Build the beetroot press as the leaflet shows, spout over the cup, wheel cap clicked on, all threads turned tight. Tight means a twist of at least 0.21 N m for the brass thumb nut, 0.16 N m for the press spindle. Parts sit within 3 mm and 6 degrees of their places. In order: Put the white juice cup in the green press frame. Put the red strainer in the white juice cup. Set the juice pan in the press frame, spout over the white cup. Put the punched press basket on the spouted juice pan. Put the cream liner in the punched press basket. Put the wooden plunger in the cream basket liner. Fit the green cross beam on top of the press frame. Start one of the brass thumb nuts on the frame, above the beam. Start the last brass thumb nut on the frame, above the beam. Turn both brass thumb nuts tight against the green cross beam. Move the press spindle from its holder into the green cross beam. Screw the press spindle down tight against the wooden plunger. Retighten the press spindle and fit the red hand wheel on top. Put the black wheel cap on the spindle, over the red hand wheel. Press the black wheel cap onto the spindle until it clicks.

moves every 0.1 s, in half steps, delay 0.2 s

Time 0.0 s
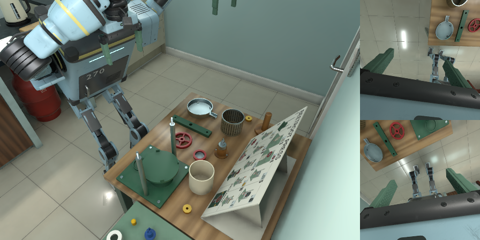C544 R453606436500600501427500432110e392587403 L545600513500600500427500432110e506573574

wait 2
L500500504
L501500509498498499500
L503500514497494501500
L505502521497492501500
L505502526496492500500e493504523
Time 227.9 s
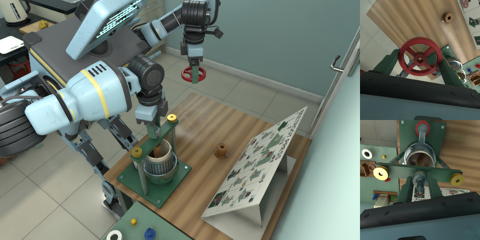C544 R478642382500600500547499588031e411587341 L509629440499600500505500400088e525589514

R499500502500608500500
R499500502500610500500
R499500502500610500500
R501500503500608500500e493468525
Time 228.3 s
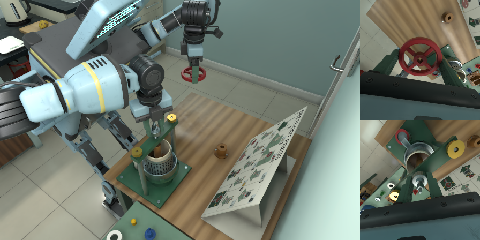C544 R478642382500600500597500525031e410581344 L509629440499600500505500400088e525589514

R500500500501608498500
R500500500501610498500
R500500500500584500500
R500500500500540500500
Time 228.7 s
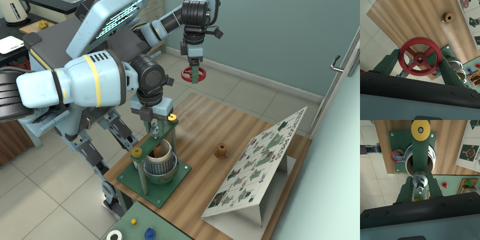C544 R478642382500600500584500445031e408575349 L509629440499600500505500400088e525589514

hold
hold
R500500500500500500512
hold
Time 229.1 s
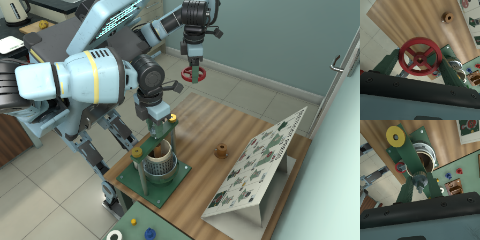C544 R478642382500600500565500424031e408573351 L509629440499600500505500400088e525589514

hold
hold
R500500500500492500500
R499500502500454500500e511540466
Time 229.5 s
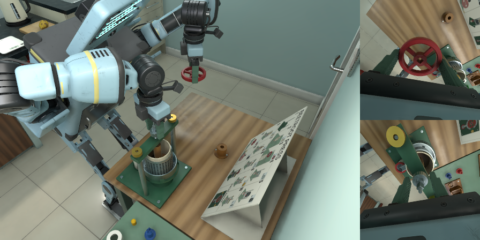C544 R478642382500600500565500424043e408573351 L509629440499600500505500400088e525589514

R499500502500412500500e524586438
R501502496500394500500e526592444
R501500496498392499500
R499498502498392499500
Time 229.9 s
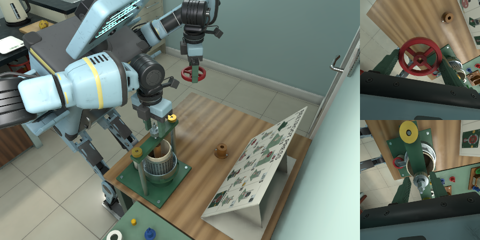C544 R478642382500600500592500460043e412587341 L509629440499600500505500400088e525589514

R497500503500392500500
R498502499499392502500
R499502497499392502500
R500500500500392500500e504514495
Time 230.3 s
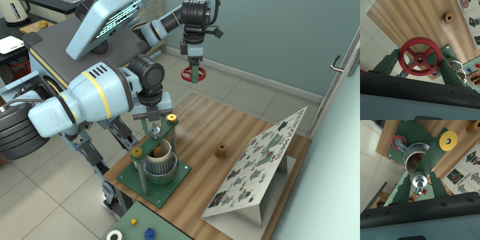C544 R478642382501600500592499540043e414594338 L509629440499600500505500400088e525589514

R499500502500394500500
R499500502500394500500e506516496
R500502500500392500500
R501500498500392500500
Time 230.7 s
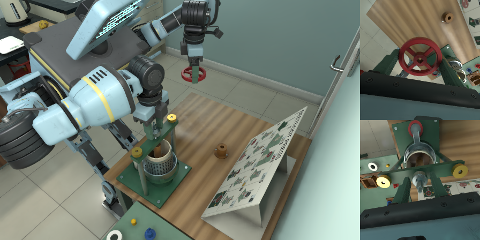C544 R477642382500600500533500594043e415598337 L509629440499600500505500400088e525589514

R499500497499392502500
R498500499499390502500e507514498
R500500500500390500500
R500498500500392500500
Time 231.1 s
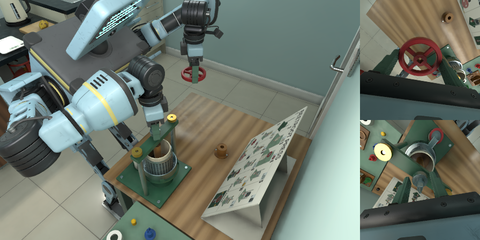C544 R477642382499600501453499588043e417603336 L509629440499600500505500400088e525589514

R500500500500392500500
R500500500500390500500
R502502501500390500500e507518498
R502502501500390500500
